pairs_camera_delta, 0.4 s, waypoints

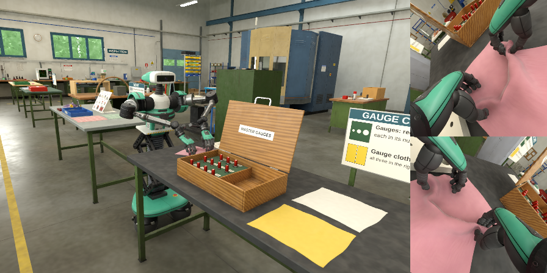R -108 119 1780, -1 97 25, 92 11 -38, 8, tips 18 48 117, 20 68 125, 4 75 124, -12 88 122, -27 90 109. L 2 93 1889, -2 97 24, -39 -23 89, 55, tips 14 -12 124, 21 -81 126, 4 -83 125, -12 -80 122, -27 -82 109. Base. Camera 573, 3 -97 -25

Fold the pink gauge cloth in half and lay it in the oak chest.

R: position x=-1 y=+2 z=+1 rotation rx=+0.1 ry=+0.0 rz=+0.4 grip=-3 thumb thumb_x=-2 thumb_y=-7 thumb_z=+4 index index_x=+0 index_y=-6 index_z=-1 middle middle_x=+0 middle_y=-11 middle_z=+0 ring ring_x=+0 ring_y=-26 ring_z=+0 little little_x=+0 little_y=-25 little_z=+0 | L: position x=+0 y=+2 z=+1 rotation rx=+0.2 ry=-0.1 rz=+0.0 grip=-19 thumb thumb_x=+1 thumb_y=-6 thumb_z=+0 index index_x=+0 index_y=+5 index_z=+0 middle middle_x=+0 middle_y=+6 middle_z=+0 ring ring_x=+0 ring_y=+5 ring_z=+0 little little_x=+0 little_y=+4 little_z=+0 | base forward=+0 left=+0 turn_left=+0.0
